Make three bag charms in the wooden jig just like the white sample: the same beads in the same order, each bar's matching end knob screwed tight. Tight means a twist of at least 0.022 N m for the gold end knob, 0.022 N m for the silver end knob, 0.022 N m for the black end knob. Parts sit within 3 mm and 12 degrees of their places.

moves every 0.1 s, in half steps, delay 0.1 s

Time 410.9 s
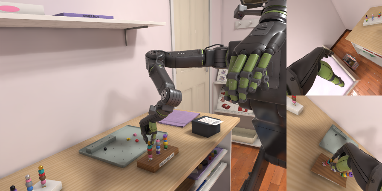C513 R497600469499600500422499562003t516534625i516558626m507545572r490541564l479541557e512520522 L549527364500600500586500552096t515512623i521394624m504394625r487393622l472396602e623529352

Rt499496500i499505500
Rt496497500i503503500
Rt491500500i508500500
Rt488504500i511496500
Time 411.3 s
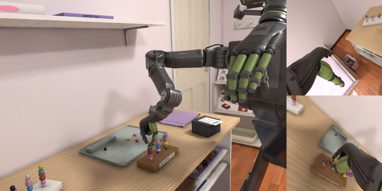C513 R497600469500600500422500562009t512530625i519562626m507545572r490541564l479541557e512521522 L549527364500600500586500552096t515512623i521394624m504394625r487393622l472396602e623529352

Rt490506500i509495500
Rt496507500i503493500
Rt504508499i498492498
Rt507509499i495490498
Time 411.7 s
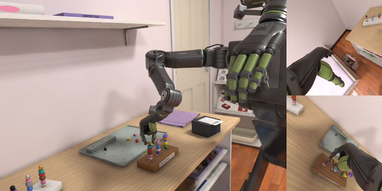C513 R497600469500600500422500562000t505538624i526554625m507545572r490541564l479541557e512521522 L549527364500600500586500552096t515512623i521394624m504394625r487393622l472396602e623529352

Rt508506500i496494499
Rt507504500
Rt507504499i497495498
Rt507505498i496495497
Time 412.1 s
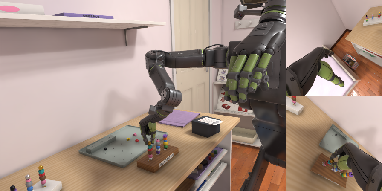C513 R497600469499600500422499562000t507537625i524554627m507545572r490541564l479541557e512521522 L549527364500600500586500552096t515512623i521394624m504394625r487393622l472396602e623529352

Rt508505498
Rt508506498i496494497
Rt508507498i496494498
Rt507508497
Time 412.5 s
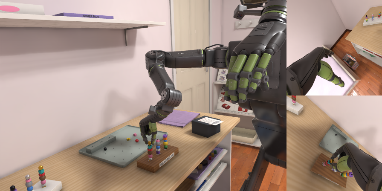C513 R497600469500600500422500562002t512534625i518557626m507545572r490541564l479541557e512521522 L549527364500600500586500552096t515512623i521394624m504394625r487393622l472396602e623529352

Rt507509497
Rt502500500i499500500
Rt501497500i499503500
Rt500495500i499505500
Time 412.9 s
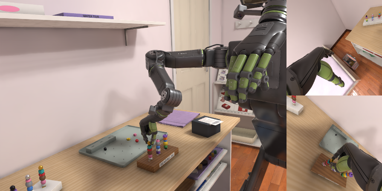C513 R497600469499600500422500562004t516533625i515559627m507545572r490541564l479541557e512521522 L549527364500600500586500552096t515512623i521394624m504394625r487393622l472396602e623529352

Rt498496499i501504499
Rt493499500i506501500
Rt489503500i510497500
Rt489506500i511495500
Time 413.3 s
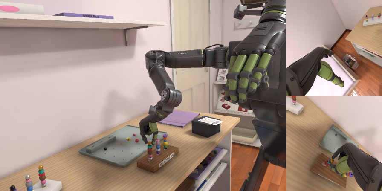C513 R497600469500600500422500562008t509530625i521561626m507545572r490541564l479541557e512521522 L549527364500600500586500552096t515512623i521394624m504394625r487393622l472396602e623529352

Rt494507500i506494500
Rt501508500i500493499
Rt506509499i496491498
Rt507508499i495491498
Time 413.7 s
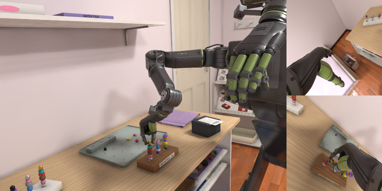C513 R497600469500600500422500562000t505538625i526554626m507545572r490541564l479541557e512521522 L549527364500600500586500552096t515512623i521394624m504394625r487393622l472396602e623529352

Rt507504499i496494498
hold
Rt508504499i497495497
Rt508505498i496495497
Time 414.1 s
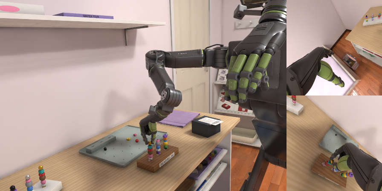C513 R497600469499600500422500562000t507536625i523555626m507545572r490541564l479541557e512521522 L549527364500600500586500552096t515512623i521394624m504394625r487393622l472396602e623529352

Rt508506498
Rt508507498i496494498
Rt508508498i497493498
hold
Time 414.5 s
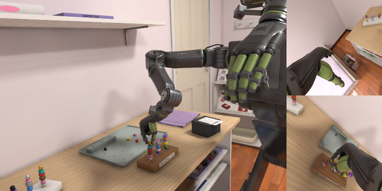C513 R497600469500600500422500562002t513534625i517558626m507545572r490541564l479541557e512521522 L549527364500600500586500552096t515512623i521394624m504394625r487393622l472396602e623529352

Rt505509497
Rt501498500i499502500
Rt500495500i499505500
Rt499495500
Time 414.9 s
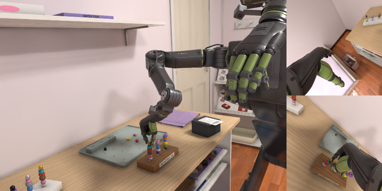C513 R497600469500600500422500562005t516532625i516560626m507545572r490541564l479541557e512521522 L549527364500600500586500552096t515512623i521394624m504394625r487393622l472396602e623529352

Rt495497500i504502500
Rt490501500i509499500
Rt488505500i511495500
Rt491507499i508494499
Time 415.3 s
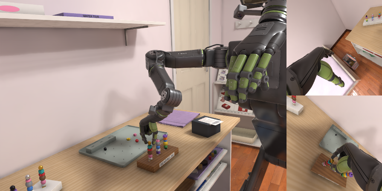C513 R497600469500600500422500562007t507531625i524560626m507545572r490541564l479541557e512521522 L549527364500600500586500552096t515512623i521394624m504394625r487393622l472396602e623529352

Rt498508499i502493499
Rt504509499i497492498
Rt508509499i495491498
Rt508505500i496494499
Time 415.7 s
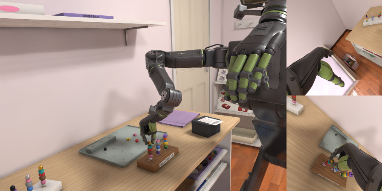C513 R497600469500600500422500562000t505539624i525554626m507545572r490541564l479541557e512521522 L549527364500600500586500552096t515512623i521394624m504394625r487393622l472396602e623529352

hold
Rt508504499i497495498
Ri497495497
Rt508505498i496495497
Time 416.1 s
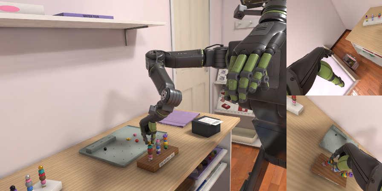C513 R497600469499600500422500562000t508536625i522555626m507545572r490541564l479541557e512521522 L549527364500600500586500552096t515512623i521394624m504394625r487393622l472396602e623529352

Rt508506498i496494497
Rt508507497i496493497
Rt508508498
Ri499493498
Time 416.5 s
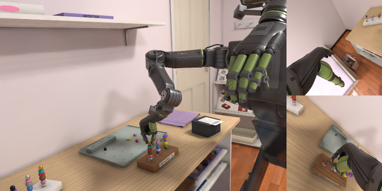C513 R497600469500600500422500562002t514534625i517557626m507545572r490541564l479541557e512521522 L549527364500600500586500552096t515512623i521394624m504394625r487393622l472396602e623529352

Rt502500500i499502500
Rt501497499i499504500
Rt500495500i499505500
R501500502t497496500i502503500
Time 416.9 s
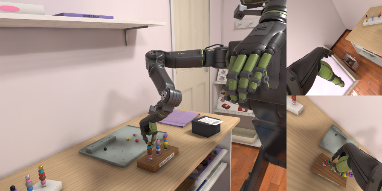C513 R497600469500600500422500562006t516531624i515560626m507545572r490541564l479541557e512521522 L549527364500600500586500552096t515512623i521394624m504394625r487393622l472396602e623529352

Rt492499500i507501500
Rt489504500i511497500
Rt489506500i510495500
Rt495507500i505494500
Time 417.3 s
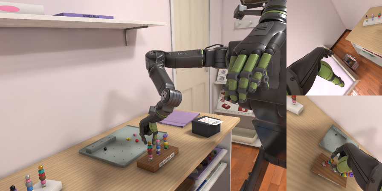C513 R497600469500600500422500562005t505532625i526559626m507545572r490541564l479541557e512521522 L549527364500600500586500552096t515512623i521394624m504394625r487393622l472396602e623529352

Rt502508499i499492499
Rt507509499i495490498
Rt508506499i495493498
hold
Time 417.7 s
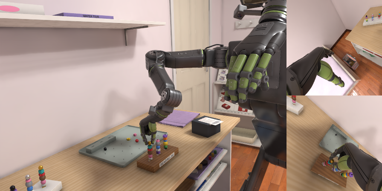C513 R497600469500600500422500562000t506538625i525554626m507545572r490541564l479541557e512521522 L549527364500600500586500552096t515512623i521394624m504394625r487393622l472396602e623529352

Rt507504499i497495498
Rt507505499i497495498
Rt507505498i496495497
Rt508506498i496494497
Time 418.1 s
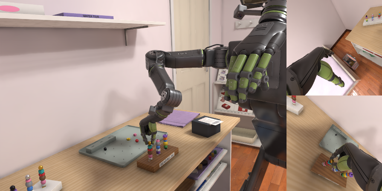C513 R497600469499600500422500562000t509536625i521556626m507545572r490541564l479541557e512521522 L549527364500600500586500552096t515512623i521394624m504394625r487393622l472396602e623529352

Rt508507497i496494497
Rt508508498
hold
Rt503500500i499500500
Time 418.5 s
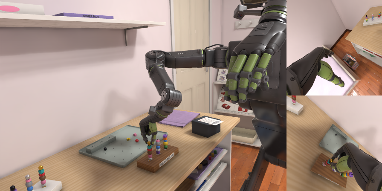C513 R497600469500600500422500562002t515534625i517557626m507545572r490541564l479541557e512521522 L549527364500600500586500552096t515512623i521394624m504394625r487393622l472396602e623529352

Rt501497500i499503501
Rt500495499i499505500
Rt498496500i500504500
Rt494498500i505502500
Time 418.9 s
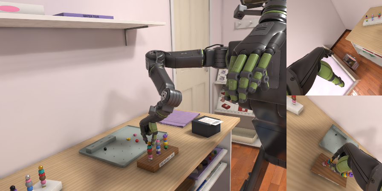C513 R497600469500600500422500562009t515530625i516562626m507545572r490541564l479541557e512521522 L549527364500600500586500552096t515512623i521394624m504394625r487393622l472396602e623529352

Rt489502500i509498500
Rt489506500i511495500
Rt493507500i507494500
Rt499508500i501493499
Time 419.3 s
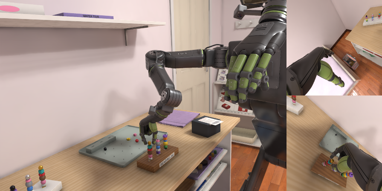C513 R497600469500600500422500562002t504534625i527558626m507545572r490541564l479541557e512521522 L549527364500600500586500552096t515512623i521394624m504394625r487393622l472396602e623529352

Rt505509499i496491498
Rt508509499i495491498
Rt508504499i497494498
Ri497495498
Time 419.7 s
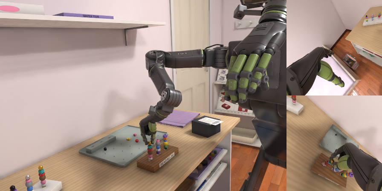C513 R497600469499600500422500562000t506539625i524554626m507545572r490541564l479541557e512521522 L549527364500600500586500552096t515512623i521394624m504394625r487393622l472396602e623529352

Rt508504499i497495498
Ri496495498
Rt508506498i496494497
Rt508506498i496494497
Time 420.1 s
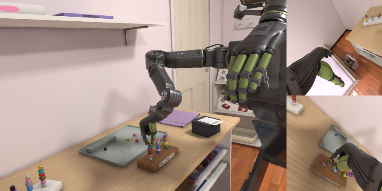C513 R497600469499600500422500562000t509535625i521556626m507545572r490541564l479541557e512521522 L549527364500600500586500552096t515512623i521394624m504394625r487393622l472396602e623529352

Rt508507497i496493497
Rt507508497
hold
Rt501499500i499502500
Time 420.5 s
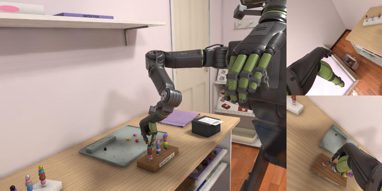C513 R497600469500600500422500562002t516534625i516557626m507545572r490541564l479541557e512521522 L549527364500600500586500552096t515512623i521394624m504394625r487393622l472396602e623529352

Rt500496500i499505500
Rt499495500i499506500
Rt496497500i503504500
Rt491500500i508500500
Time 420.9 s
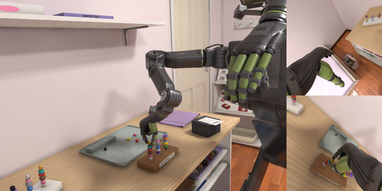C513 R497600469500600500422500562009t515530625i516562626m507545572r490541564l479541557e512521522 L549527364500600500586500552096t515512623i521394624m504394625r487393622l472396602e623529352

Rt488504500i511496500
Rt490506500i509494500
Rt497507500i504493500
Rt504509499i498492499
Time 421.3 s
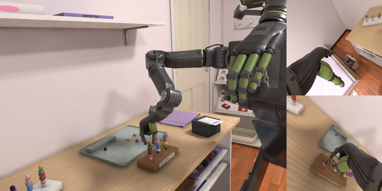C513 R497600469500600500422500562001t503535625i528557626m507545572r490541564l479541557e512521522 L549527364500600500586500552096t515512623i521394624m504394625r487393622l472396602e623529352

Rt508510499i495491498
Rt508506499
hold
Rt507504499i497495498
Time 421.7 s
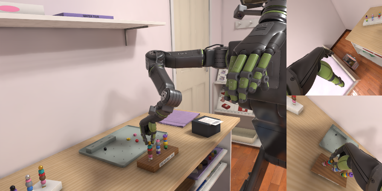C513 R497600469499600500422500562000t507538625i525554626m507545572r490541564l479541557e512521522 L549527364500600500586500552096t515512623i521394624m504394625r487393622l472396602e623529352

Rt507504499i496495498
Rt508505498i495495497
Rt508506498
Rt508507497i496493497
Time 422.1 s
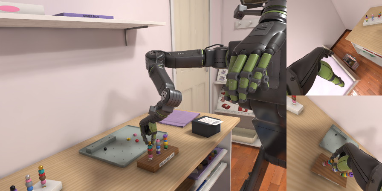C513 R497600469499600500422500562001t510535625i520557626m507545572r490541564l479541557e512521522 L549527364500600500586500552096t515512623i521394624m504394625r487393622l472396602e623529352

Rt507508498
Rt506508498
Rt503500500i499501500
Rt502497500i499503500
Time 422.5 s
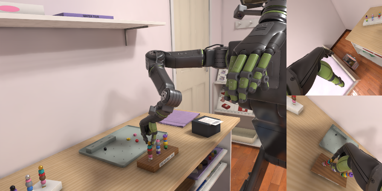C513 R497600469500600500422500562003t515533625i516558626m507545572r490541564l479541557e512521522 L549527364500600500586500552096t515512623i521394624m504394625r487393622l472396602e623529352

Rt501496500i499505500
Rt498497500i501503500
Rt493499500i506501500
Rt489503500i510497500
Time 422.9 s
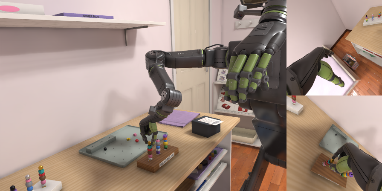C513 R497600469500600500422500562009t514530625i518562626m507545572r490541564l479541557e512521522 L549527364500600500586500552096t515512623i521394624m504394625r487393622l472396602e623529352

Rt488506500i510495500
Rt494507499i506494499
Rt501508499i500493499
Rt507509499i496491498
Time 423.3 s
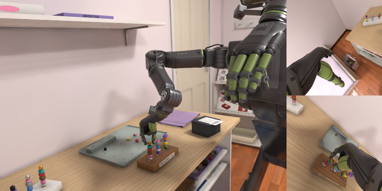C513 R497600469500600500422500562000t504537624i527555626m507545572r490541564l479541557e512521522 L549527364500600500586500552096t515512623i521394624m504394625r487393622l472396602e623529352

Rt507508499i495491498
Rt507504500i496494499
Rt507504499i497495498
R503500501t508504499i497495498
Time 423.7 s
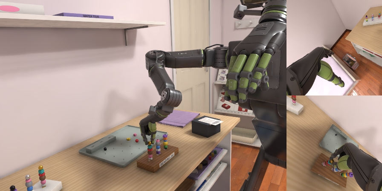C513 R497600469499600500422499562000t507537625i524554627m507545572r490541564l479541557e512521522 L549527364500600500586500552096t515512623i521394624m504394625r487393622l472396602e623529352

Rt508505498i496495497
Rt508506498i496494497
Rt508507498i496494497
Rt508508497i497493497
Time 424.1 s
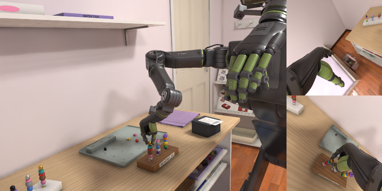C513 R497600469499600500422499562001t511534625i519557626m507545572r490541564l479541557e512521522 L549527364500600500586500552096t515512623i521394624m504394625r487393622l472396602e623529352

R501498502
Ri499492498
Rt501498500i499502500
Rt500495500i499505500
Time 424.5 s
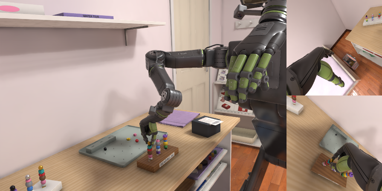C513 R497600469500600500422500562003t516534625i516558626m507545572r490541564l479541557e512521522 L549527364500600500586500552096t515512623i521394624m504394625r487393622l472396602e623529352

Rt499495500
Rt495497500i504503500
Rt491501500i509499500
Rt488505500i511495500
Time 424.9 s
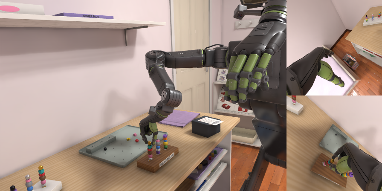C513 R497600469500600500422500562009t511529625i520562626m507545572r490541564l479541557e512521522 L549527364500600500586500552096t515512623i521394624m504394625r487393622l472396602e623529352

Rt491507500i508494500
Rt498508499i502493499
Rt504509499i497492498
Rt508509499i495491498
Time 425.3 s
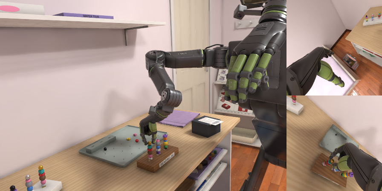C513 R497600469500600500422500562000t505538624i526554625m507545572r490541564l479541557e512521522 L549527364500600500586500552096t515512623i521394624m504394625r487393622l472396602e623529352

Rt507505500i496494499
Rt507504500
Rt508504499i497495498
Ri497495497
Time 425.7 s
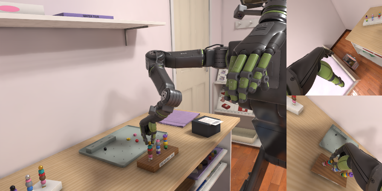C513 R497600469499600500422499562000t507537625i523555626m507545572r490541564l479541557e512521522 L549527364500600500586500552096t515512623i521394624m504394625r487393622l472396602e623529352

Rt508505498i496495497
Rt508506498i496494497
Rt508507498i496493498
Rt508508498
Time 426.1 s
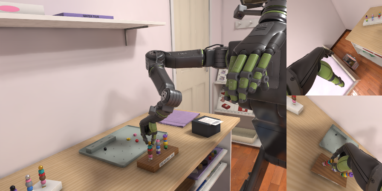C513 R497600469500600500422500562002t512534625i518557626m507545572r490541564l479541557e512521522 L549527364500600500586500552096t515512623i521394624m504394625r487393622l472396602e623529352

hold
Rt502499500i499501500
Rt501496499i499504499
Rt500495499i499505499
